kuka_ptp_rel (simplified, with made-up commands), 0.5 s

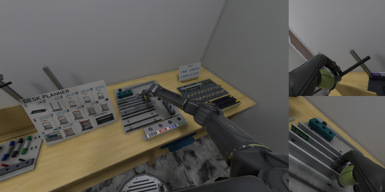R joints 58 21 -69 64 39 -52 36, 635 -108 46, 0 -1 -100, 98 20 -1, 11, tips 15 34 124, 24 60 126, 6 59 125, -10 40 66, -22 39 60. L joints 101 82 -101 92 24 -64 80, 526 649 339, 33 43 -84, -52 -66 -54, 0, tips 15 -41 123, 24 -54 125, 6 -54 125, -10 -43 56, -22 -42 51. Torso joints 465. Base. Head -9 46. Camera 103 -10 656, 69 -11 -72, -16 -99 0

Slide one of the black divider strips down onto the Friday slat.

R: PTP_REL {A1 0.00, A2 -0.03, A3 0.01, A4 -0.18, A5 0.07, A6 0.11, A7 -0.12}
R: GRIP(0.8)
R: SET_thumb({thumb_x 0.0, thumb_y 5.3, thumb_z 0.0})
R: SET_index({index_x 0.0, index_y -6.2, index_z -0.1})
R: SET_middle({middle_x -0.1, middle_y -4.4, middle_z 0.4})
